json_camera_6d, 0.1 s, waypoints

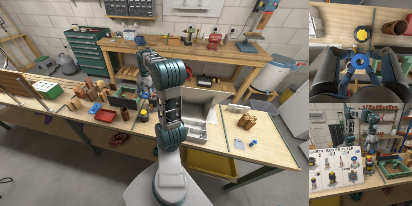R -59 -55 801, 0 71 70, -56 -58 58, 47, tips 0 -33 157, 32 0 157, 0 33 157, -33 0 157. Base. Camera 712, 0 -71 -71
{"arm": {"position": [-0.059, -0.055, 0.801], "rotation": [-0.825, 0.395, -0.403, -0.565, -0.584, 0.583], "gripper": 0.047, "thumb": [0.000, -0.033, 0.157], "index": [0.032, 0.000, 0.157], "middle": [0.000, 0.033, 0.157], "ring": [-0.033, 0.000, 0.157]}, "base": [0.000, 0.000, 0.000]}

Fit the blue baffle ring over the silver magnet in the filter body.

{"arm": {"position": [-0.039, -0.097, 0.830], "rotation": [-0.809, 0.416, -0.415, -0.588, -0.574, 0.571], "gripper": 0.033, "thumb": [0.000, -0.026, 0.154], "index": [0.021, 0.000, 0.153], "middle": [0.000, 0.021, 0.153], "ring": [-0.022, 0.000, 0.152]}, "base": [0.000, 0.000, 0.000]}
